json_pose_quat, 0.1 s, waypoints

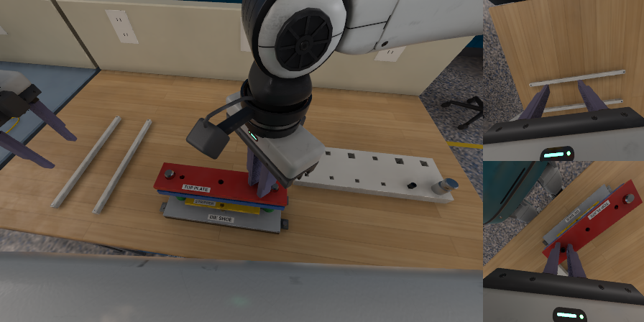R 299 -25 136, 0 0 -100, 81 58 0, 18. L 400 461 88, 0 0 -100, 99 -10 0, 73. Camera 141 2 449, 56 2 -83, 4 -100 0
{"right": {"position": [0.299, -0.025, 0.136], "rotation": [0.002, -0.456, -0.890, -0.001], "gripper": 0.018}, "left": {"position": [0.400, 0.461, 0.088], "rotation": [0.000, 0.743, 0.669, 0.000], "gripper": 0.073}}

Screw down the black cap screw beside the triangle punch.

{"right": {"position": [0.298, -0.025, 0.136], "rotation": [0.000, -0.408, -0.913, 0.003], "gripper": 0.009}, "left": {"position": [0.400, 0.462, 0.088], "rotation": [0.002, 0.742, 0.670, -0.003]}}
